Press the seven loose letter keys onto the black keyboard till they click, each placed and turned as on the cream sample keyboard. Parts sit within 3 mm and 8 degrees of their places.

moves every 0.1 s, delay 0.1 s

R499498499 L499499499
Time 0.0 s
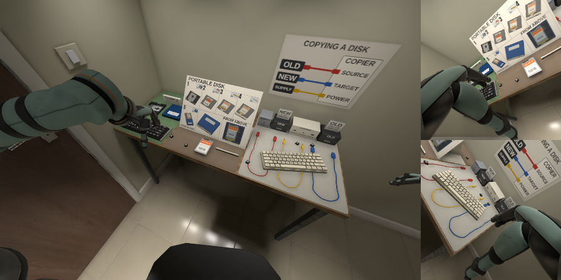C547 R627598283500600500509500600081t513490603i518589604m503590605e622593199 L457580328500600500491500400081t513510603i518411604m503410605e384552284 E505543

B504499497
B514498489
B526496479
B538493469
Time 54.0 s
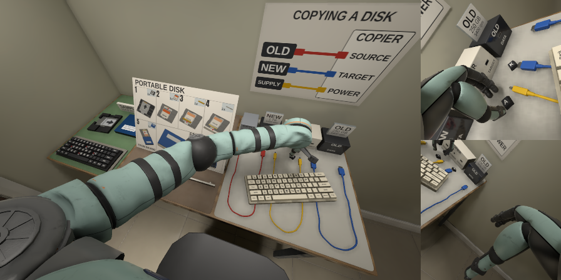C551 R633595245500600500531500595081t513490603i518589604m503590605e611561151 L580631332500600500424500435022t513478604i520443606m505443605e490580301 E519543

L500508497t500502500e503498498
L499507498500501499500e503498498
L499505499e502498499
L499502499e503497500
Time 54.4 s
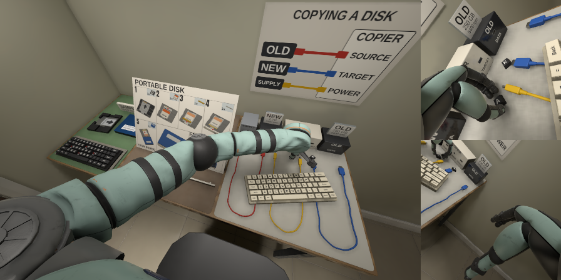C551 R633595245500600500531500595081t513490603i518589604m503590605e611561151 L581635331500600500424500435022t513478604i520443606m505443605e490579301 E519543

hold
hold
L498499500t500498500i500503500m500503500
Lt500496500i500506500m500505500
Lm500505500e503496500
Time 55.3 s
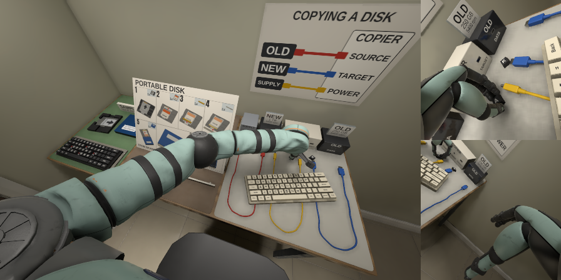C551 R633596245500600500531500595081t513490603i518589604m503590605e611561151 L581635332500600500424500435013t513475605i520449606m505449606e491578301 E519543

Lt501494498i499502499m500502498
Li499501499
L499494500t501493498
L499489500t501494499m500502500
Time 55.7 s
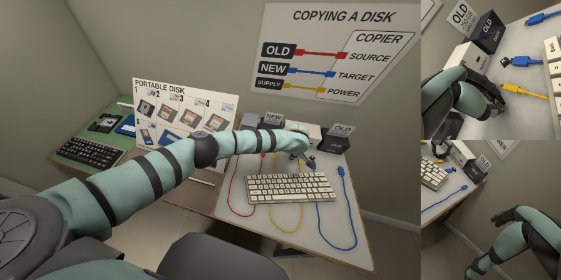C551 R633595245500600500531500595081t513490603i518589604m503590605e611561151 L581635331500600500424500435012t513475604i520450605m506450605e491578301 E519543

L498482499i499503499
L498477499
L499476499
L499478499
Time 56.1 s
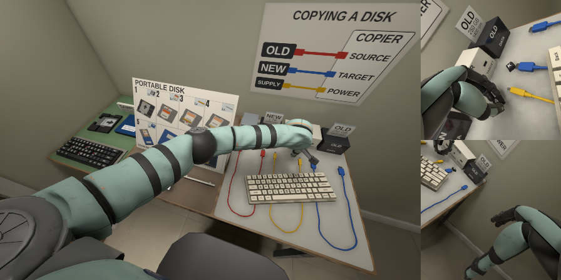C551 R633595245500600500531500595081t513490603i518589604m503590605e611561151 L581627332500600500424500435012t513474604i520450605m506450606e489574304 E519543

L499484499
L499490499
L499494500
L498497500
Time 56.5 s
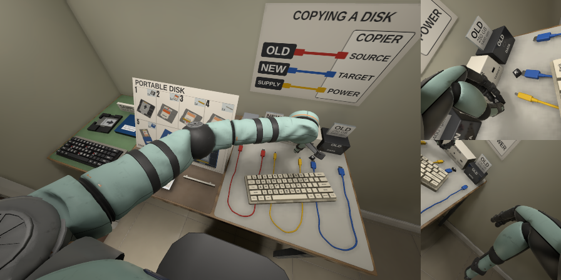C551 R633596245500600500531500595081t513490603i518589604m503590605e611561151 L581622331500600500424500435012t513474604i520450605m506450606e489573305 E519543

hold
hold
hold
B494507500
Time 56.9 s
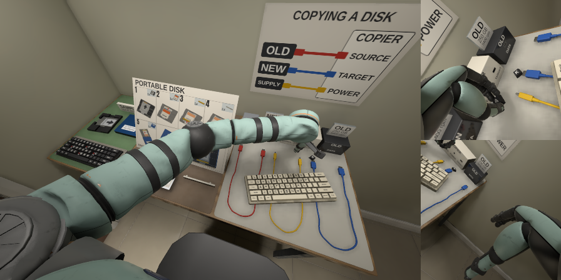C551 R633595245500600500531500595081t513490603i518589604m503590605e611561151 L581622332500600500424500435012t513474604i520450605m506450606e489573305 E519543

B483518499
B473528499
B468534499
Lt500495499m499503499 B467535499
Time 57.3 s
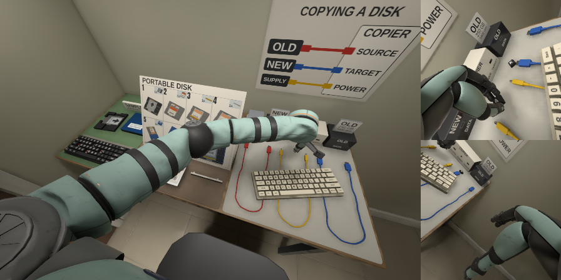C551 R632595244500600500531500595081t513490603i518589604m503590605e609561150 L580622331500600500424500435012t513474604i520450605m506450606e487573305 E519543

B471531499
B479522499
B490510500
hold
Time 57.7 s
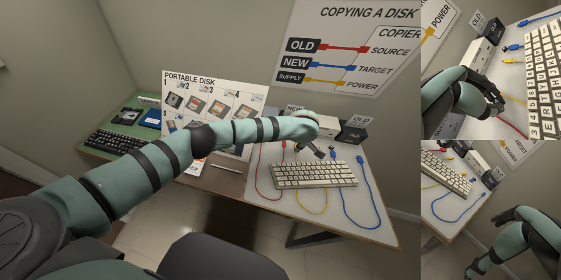C551 R635595245501600501531499595081t513490603i518589604m503590605e614561153 L582621332500600500424501435012t513474604i520450605m505450606e492573306 E519543

hold
hold
hold
hold
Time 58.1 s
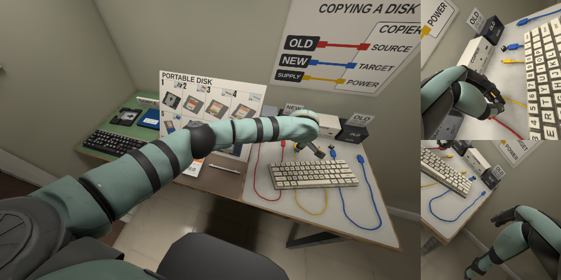C551 R633596245500600500531500595081t513490603i518589604m503590605e610561151 L580622331500600500424500435012t513474604i520450605m505450606e488573304 E519543

hold
hold
hold
hold
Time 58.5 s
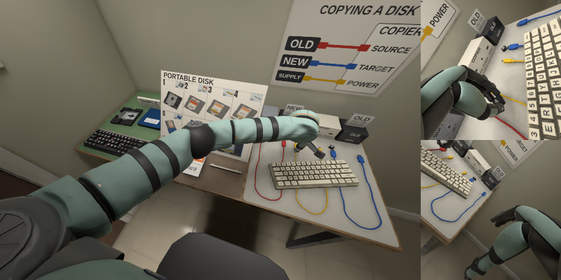C551 R633596245500600500531500595081t513490603i518589604m503590605e611561151 L581622332500600500424500435012t513474604i520450605m505450606e489573305 E519543

L498491499
L498482499
L498472499
L498463499
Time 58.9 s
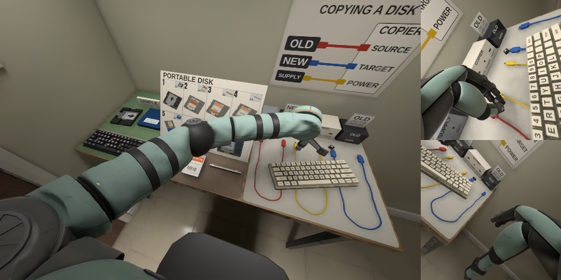C551 R633595245500600500531500595081t513490603i518589604m503590605e611561151 L581617332500600500424500435012t513474604i520450605m505450606e489571306 E519543

L499453499
L499444500
L498439499t499494498m500503498
L499437499
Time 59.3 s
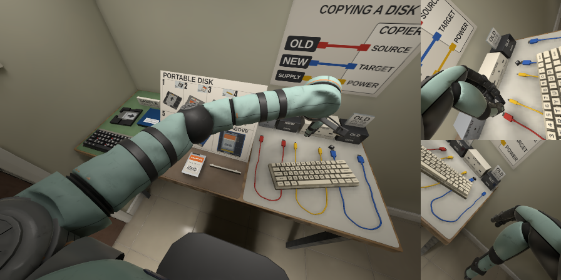C551 R633596245500600500531500595081t513490603i518589604m503590605e611561151 L581595332500600500424500435012t513474604i520450605m505450605e488562309 E519543

L499436499e507461499
L496437499
L487440501
L476446502i500502500m500503499
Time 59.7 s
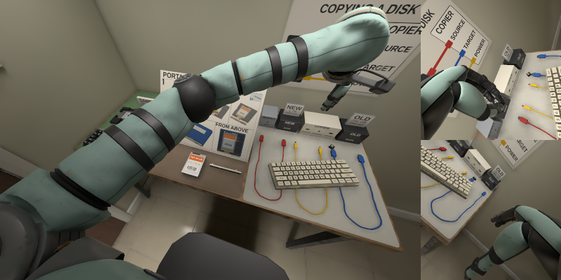C551 R633595245500600500531500595081t513490603i518589604m503590605e611561151 L578564332500600500424500435011t512474604i520450605m505450605e489542310 E519543

L463465503
L454485505
L450495507
L448499507
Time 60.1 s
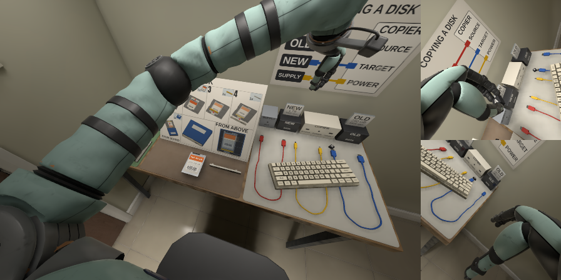C551 R633595245500600500531500595081t513490603i518589604m503590605e611561151 L563555334501600501424501436012t512474604i520450606m505450605e478540315 E519543

L448500506
L447500506
L445500506t501494499
L444500506
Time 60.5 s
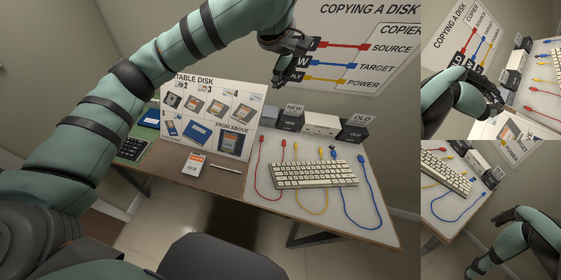C551 R633595244500600500531500595081t513490603i518589604m503590605e611561151 L537555337501600501424501435011t512474604i520450606m505450605e451543323 E519543

L444501507
L444501507e452508496
L443500507e452508492
L442500507e450506488
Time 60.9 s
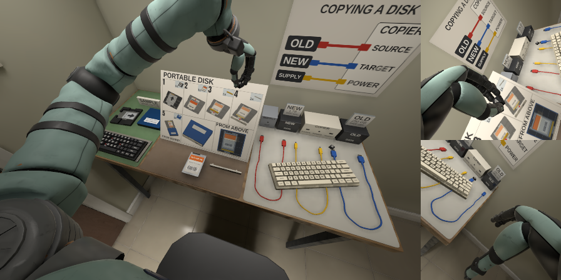C551 R634595245500600500531500595081t513490603i518589604m503590605e611561151 L513555340501600501424501435011t512474604i520450606m505450605e429546321 E519543

L441501507e451505484
L440501507e452505480
L439500507499498501500
L439501507499497501500
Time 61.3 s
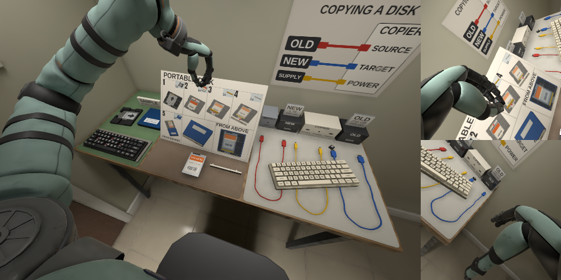C551 R634595245500600500531500595081t513490603i518589604m503590605e611561151 L487555343501600501424501435011t512474604i520450606m505450605e407548312 E519543

L440500507499496501500
L441500507499495501500e463498468
L445500507500495501500e469498469
L451501506500495501500e473497470
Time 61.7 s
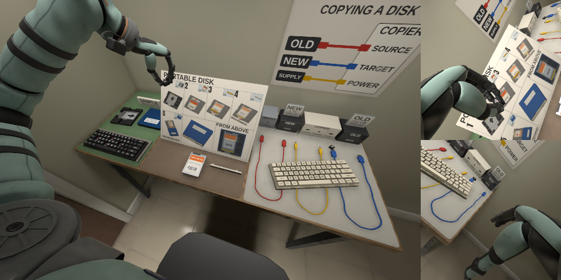C551 R634595245500600500531500595081t513490603i518589604m503590605e612561151 L462555347501600500429501430011t512474604i520450606m505450605e390547298 E519543

L456501505500496501500
L459500505499496501500
L461499505499496501500
L463500504500497501500e489501483
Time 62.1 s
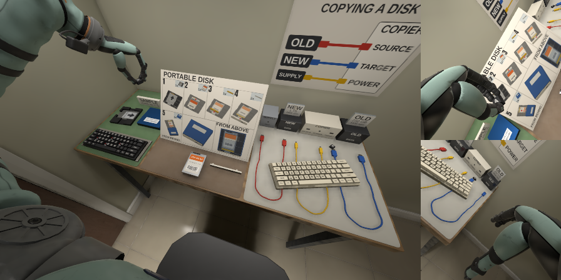C551 R634595244500600500531500595081t513490603i518589604m503590605e612561151 L446555349500600500432500426011t512474604i520450606m505450605e383544288 E519543

L460501504500497500500t502495499i500503499e491508486
L454501505500496500500e491512488
L446501506500495501500e492513488
L440500507500494501500e494512490
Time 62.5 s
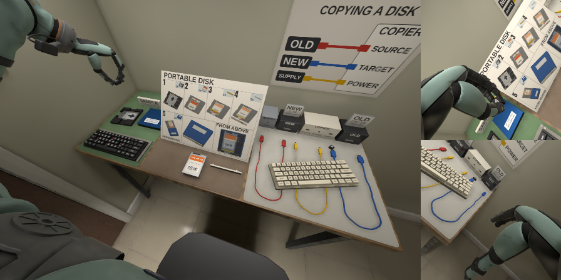C551 R634595245500600500531500595081t513490603i518589604m503590605e612561151 L423555352501600501437501422012t513474605i521450606m505450605e378549280 E519543

L438500507499494501500e496509493
L437500507499494502500e498505496
L436501507500494502500
L438503507500494501500
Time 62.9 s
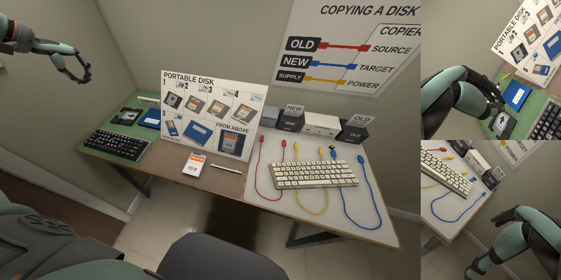C551 R634595245500600500531500595081t513490603i518589604m503590605e612561151 L396555356501600501443501418012t513474605i521450606m505451605e377553278 E519543

L443514506499494501500t500494498m500502499
L450527505500494502500
L468543503500494502500
L486556501500494501500
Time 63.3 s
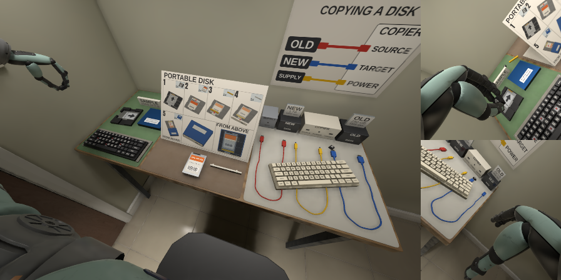C551 R634596245500600500531500595081t513490603i518589604m503590605e612561151 L377564358501600501449501414011t513474604i521450606m505450605e377555279 E519543

L496562500500494501500
L499562499500494501500e506545489
L499561499500494501500e509543490
L498560499500494500500e511539491
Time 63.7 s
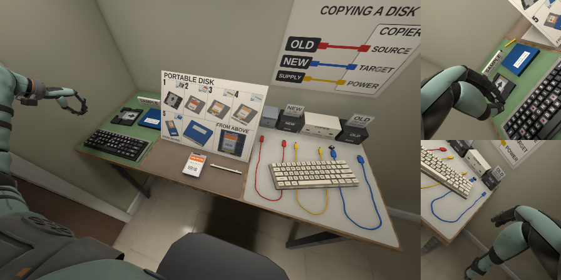C551 R634596245500600500531500595081t513490603i518589604m503590605e612561151 L374592359501600500458501409011t513474604i521450606m505450605e379574275 E519543

L492559501500495500500e513533496
L485555504500495501500
L479542506500495501500
L476528507500496501500
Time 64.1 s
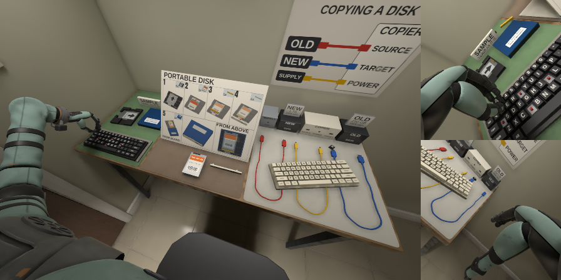C551 R634595245500600500531500595081t513490603i518589604m503590605e612561151 L370618360501600500465500406011t513474604i521450606m505450605e384588273 E519543

L479517506
L485509504501498501500
L490503502
L494500501
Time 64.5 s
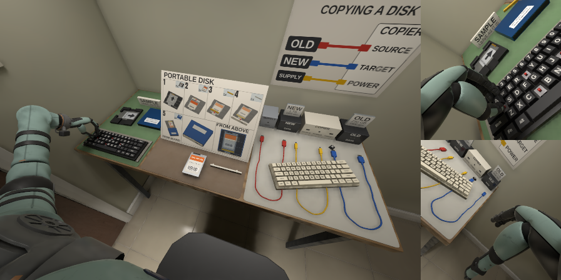C551 R634595245500600500531500595081t513490603i518589604m503590605e612561151 L361626363500600500468500405011t513474604i521450606m505450605e387587279 E519543

L497499500
hold
hold
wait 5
L501499499
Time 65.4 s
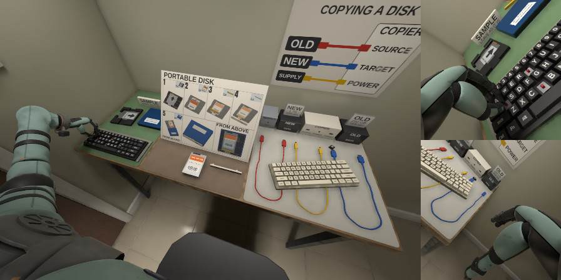C551 R634595245500600500531500595081t513490603i518589604m503590605e612561151 L360626363500600500469500405011t513474604i521450606m505450605e387587279 E519543

L501501499500501500500
L501503499500502500500
L501505499
L500503499500501500500
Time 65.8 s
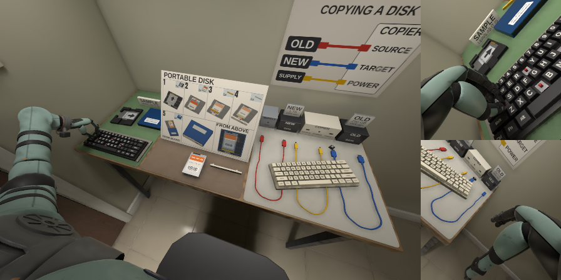C551 R634595245500600500531500595081t513490603i518589604m503590605e612561151 L361628363500600500467500406011t513474604i521450606m505450605e388588280 E519543

L499501499t500496499m500502499
L500500499500501500500t500499500i500501500m500501500
Lt500501500i500499500m500499500
Lt500501500i500498500m500498500
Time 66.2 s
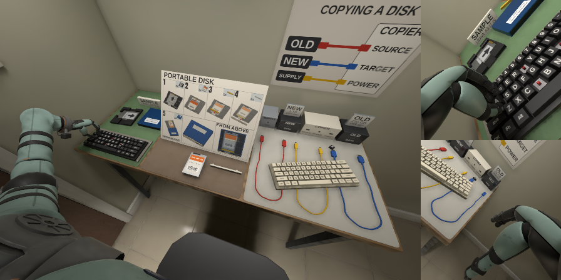C551 R634595245500600500531500595081t513490603i518589604m503590605e612561151 L361629363500600500465500406013t513475604i521449606m505450605e388587281 E519543

Lt500501500
hold
Li500499500m500499500
Lt500499500i500498500m500498500
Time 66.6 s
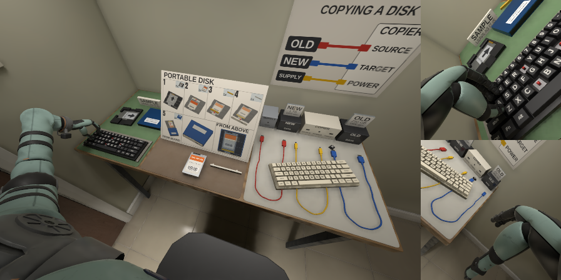C551 R634595245500600500531500595081t513490603i518589604m503590605e612561151 L361629363500600500465500406015t513476604i521448606m505448605e388587281 E519543

hold
hold
L498497499i499500499
L497496498t500498500i499505499m500503500
L498496498t500495500i500506500m500505500
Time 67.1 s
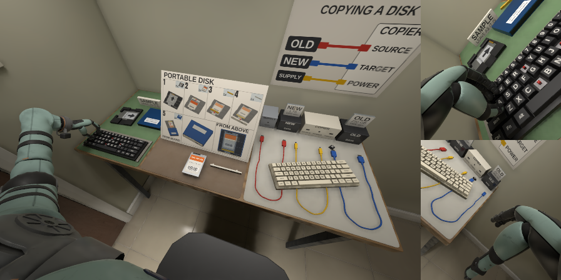C551 R634595245500600500531500595081t513490603i518589604m503590605e612561151 L360629363500600500465500406015t513475604i520447605m505447605e388587281 E519543

Lm500505500
Lt500496500i500505500m500505500
Lt500496500i500506500m500505500
Lt500496500i500506500m500505500
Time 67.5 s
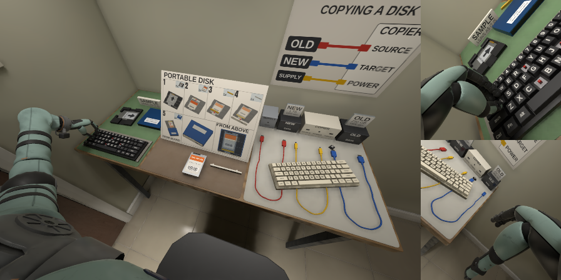C551 R634595245500600500531500595081t513490603i518589604m503590605e612561151 L360628363500600500466500406004t513470604i520453606m505452605e388587281 E519543

Lt500496500m500505500
Lt500496500
Lt500499499i499502499m500501499
L500500499t500494498i499504498m500503498
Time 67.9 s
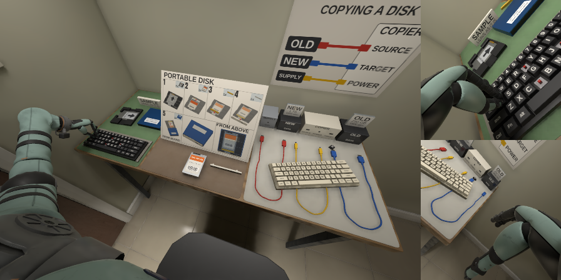C551 R634595245500600500531500595081t513490603i518589604m503590605e612561151 L360628363500600500466500406000t513466605i520458606m505457605e388587281 E519543

L500501499500499500500t501490496i498505498m499505497
L500500499500495500500t500496499i499502499m500502499
L500500499500491500500
L500501499500493500500t501494498i499503499m500503499
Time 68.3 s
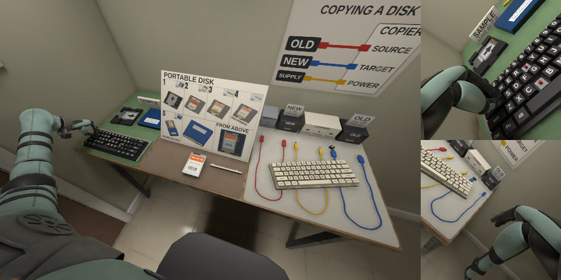C551 R634595245500600500531500595081t513490603i518589604m503590605e612561151 L360629363500600500471500404000t513465604i520459605m505458605e388588280 E519543

L500502499t501492498i499504499
L499503499t501492497i499505498
L499503499t501494498
L500504499
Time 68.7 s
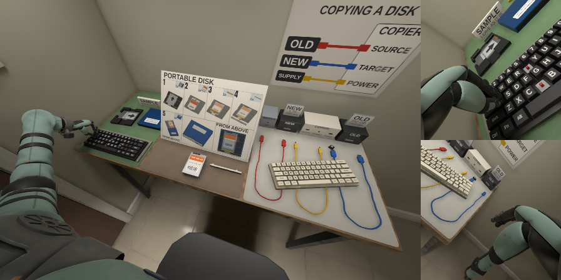C551 R634596245500600500531500595081t513490603i518589604m503590605e612561152 L360629363500600500475500403000t513465604i520459605m505459605e387589279 E519543

hold
Li499504499
hold
L500501499t501494498i499503499m500502499
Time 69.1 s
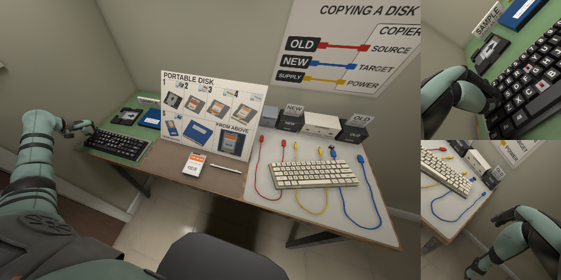C551 R634595245500600500531500595081t513490603i518589604m503590605e612561152 L360630363500600500475500403000t513465604i520461605m505459604e387589279 E519543

L500495499t501499499i500498500m500497500
L503487498t500508500i501489501m501488501
L514480495t500514500i500486500m501486500
L527477491i500485501m500486501
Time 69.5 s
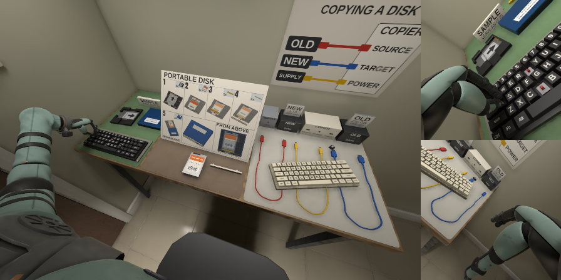C551 R634595245500600500531500595081t513490603i518589604m503590605e612561151 L361626362500600500475500403002t513469604i521455605m506452605e387588277 E519543

L541481487500501499500i499489500
L551486484500502499500t500504500m499496500e499514476
L554488483e500513479
L555489484500501499500e500509482
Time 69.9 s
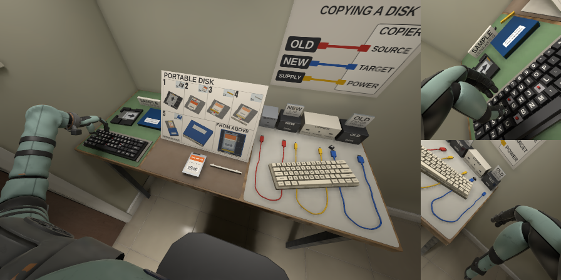C551 R634595245500600500531500595081t513490603i518589604m503590605e612561152 L380619357499600500474500404025t513479604i520442605m505442605e385593268 E519543

L555489484e500506487
L555488483500502499500e500503491
L555490483e500502496
L555489483e500501501
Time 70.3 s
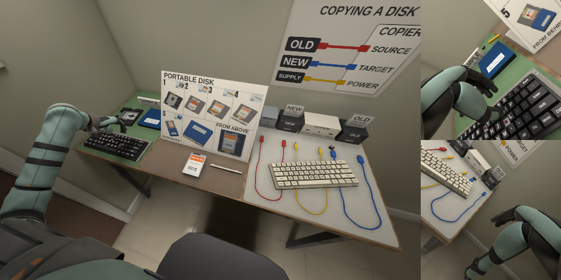C551 R634596245500600500531500595081t513490603i518589604m503590605e612561152 L405615350499600501472500404026t513480604i520442605m505442605e385596261 E519543

L555489484499501499500e501499506
L555489484e502497511
L555489484500502499500e503497516
L555489483e505496521
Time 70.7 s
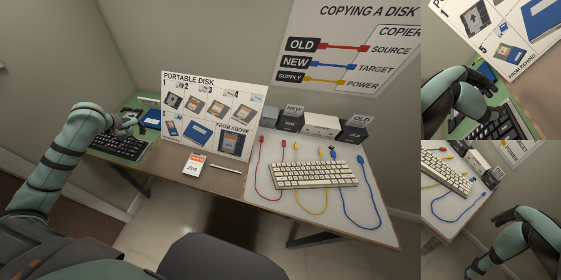C551 R634596245500600500531500595081t513490603i518589604m503590605e612561152 L429611343499600500472500404026t513480604i520442605m505442605e385596263 E519543

L555488484e508495527
L554488484499501499500e512494533
L553489484e516494536
L551489485500502499500e520494538
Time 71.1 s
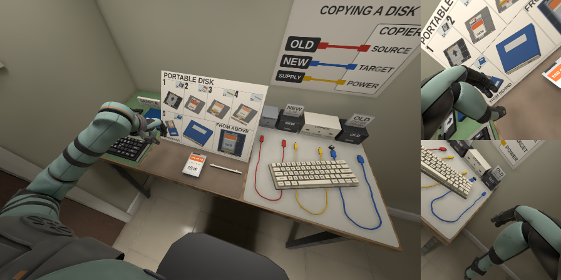C551 R634596245500600500531500595081t513490603i518589604m503590605e612561152 L456606335499600500470500405026t513480604i520441605m505442605e391593279 E519543

L543490487e521495534
L533492490e520496527
L522493493
L513496495
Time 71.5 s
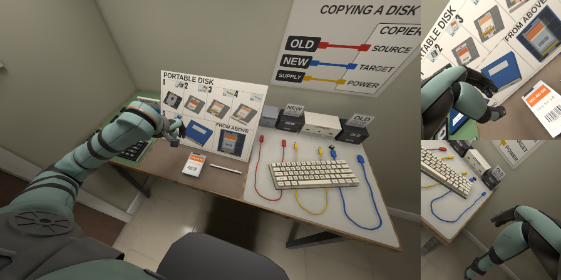C551 R634596245500600500531500595081t513490603i518589604m503590605e611561151 L471603331499600500469500405026t513480604i520441605m505442605e399591291 E519543

L505497497
L501498499
hold
hold
hold
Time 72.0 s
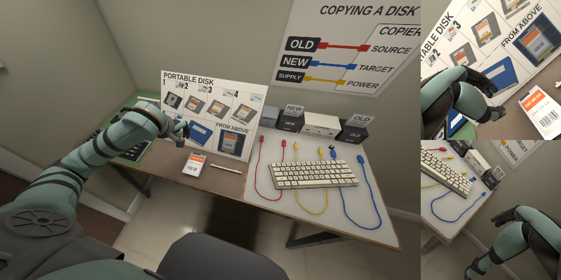C551 R634596245500600500531500595081t513490603i518589604m503590605e612561151 L473603330500600500469500405026t513480604i520441605m505442605e400591293 E519543

hold
hold
L498500500
hold
L499499499
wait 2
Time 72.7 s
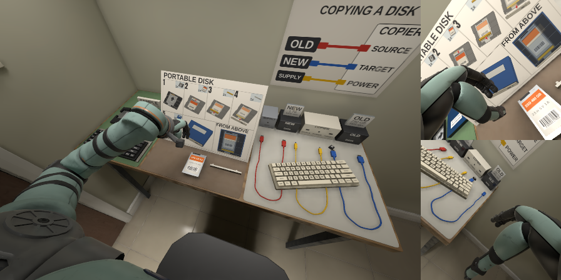C551 R634596245500600500531500595081t513490603i518589604m503590605e612561151 L473603330500600500469500405026t513480604i520441605m505442605e400591292 E519543

B500497496
B502486484
B505472467
B506459452
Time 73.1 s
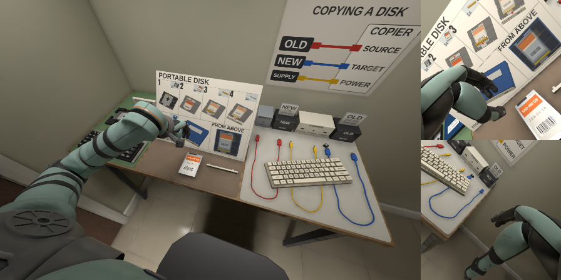C551 R635594245501600500531500595081t513490603i518589604m503590605e615561151 L474603330501600500469500405026t513480604i520441605m505442605e403591292 E519543

B507450442
B508445437
B507446437
B506451443
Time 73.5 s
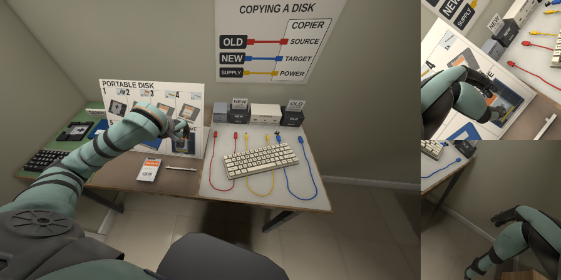C551 R634596245500600500531500595081t513490603i518589604m503590605e609561154 L473603330500600500469500405026t513480604i520441605m505442605e394591290 E519543

B506460453
B504473468
B502487485
hold
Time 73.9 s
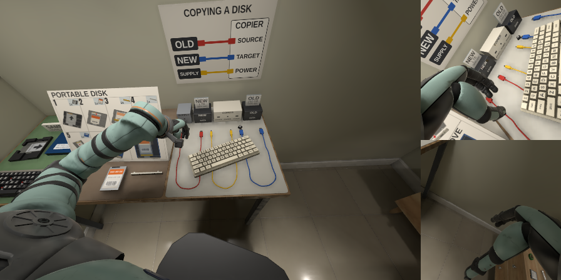C551 R632596245499600500531500595081t513490603i518589604m503590605e609561152 L472603330499600500469500405026t513480604i520441605m505442605e396591292 E518543

hold
hold
hold
hold
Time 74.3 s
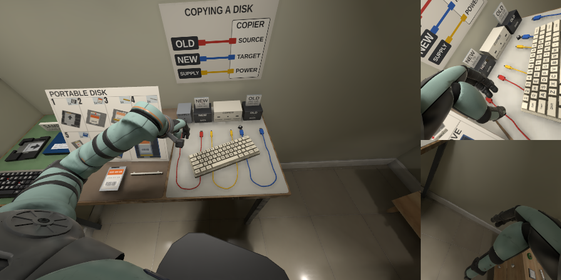C551 R634595245500600500531500595081t513490603i518589604m503590605e613561151 L473603330500600500469500405026t513480604i520441605m505442605e401591292 E519543

hold
hold
hold
E506500
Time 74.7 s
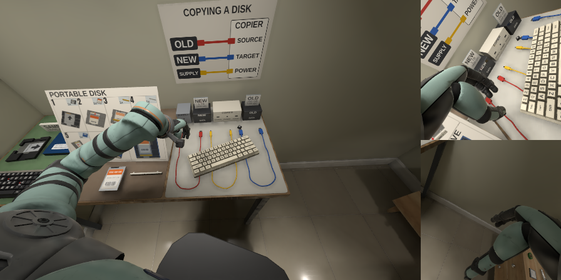C551 R634596245500600500531500595081t513490603i518589604m503590605e611561151 L473603330500600500469500405026t513480604i520441605m505442605e400591293 E519543

E526500
E554500
E574500
E573500
